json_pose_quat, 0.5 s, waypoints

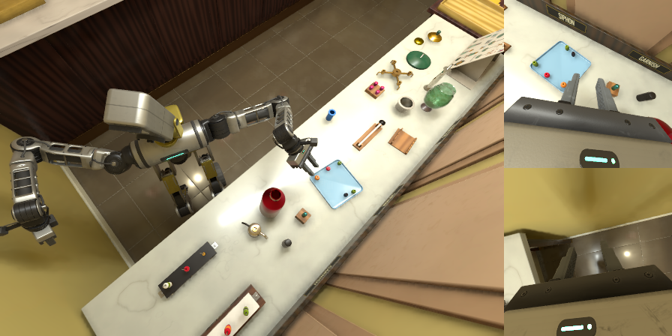R 236 -529 970, 13 -39 -91, -95 -31 0, 45. L 406 494 1037, 63 45 -63, 58 -81 0, 32. Base. Camera 618 96 1905, -33 18 -92, 41 91 4
{"right": {"position": [0.236, -0.529, 0.970], "rotation": [0.122, 0.791, -0.575, 0.169], "gripper": 0.045}, "left": {"position": [0.406, 0.494, 1.037], "rotation": [0.131, -0.860, -0.276, -0.409], "gripper": 0.032}, "base": [0.000, 0.000, 0.000]}

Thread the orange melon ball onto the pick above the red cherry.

{"left": {"position": [0.394, 0.572, 0.875], "rotation": [0.156, -0.841, -0.317, -0.409]}}
